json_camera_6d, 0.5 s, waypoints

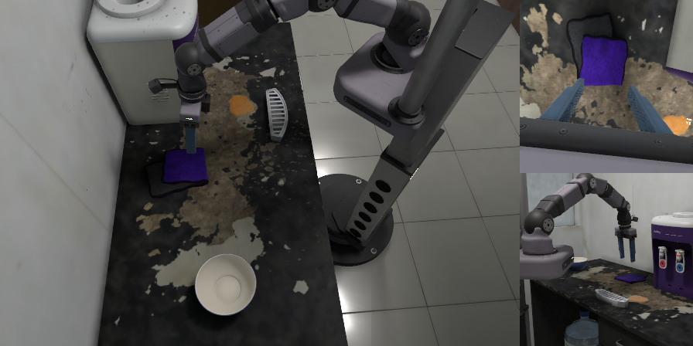R -187 -102 1049, -13 53 84, 0 -84 54, 80. Camera 989, 0 -51 -86
{"arm": {"position": [-0.187, -0.102, 1.049], "rotation": [-0.991, -0.072, -0.114, -0.001, -0.843, 0.538], "gripper": 0.080}}

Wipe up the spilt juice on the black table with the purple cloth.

{"arm": {"position": [-0.210, -0.077, 1.068], "rotation": [-0.983, -0.004, -0.184, -0.098, -0.836, 0.540], "gripper": 0.080}}
